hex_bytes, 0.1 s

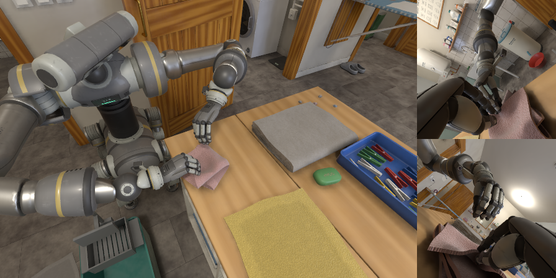R -42 520 360, 67 67 33, 60 -74 30, 0, tips 14 33 106, 18 46 106, 2 40 107, -11 38 103, -23 40 92. L -17 471 424, 4 91 -41, 66 28 70, 1, tips 12 -32 104, 17 -46 106, 4 -46 105, -11 -47 102, -23 -49 92. Camera 563, 0 74 67, 100 0 0

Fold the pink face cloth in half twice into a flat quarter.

7C57FC7EA7FF8547B8FE8800800800800800800800800800800800800800800800800801800800800800FAC800800800800800800800800800800800800800800800
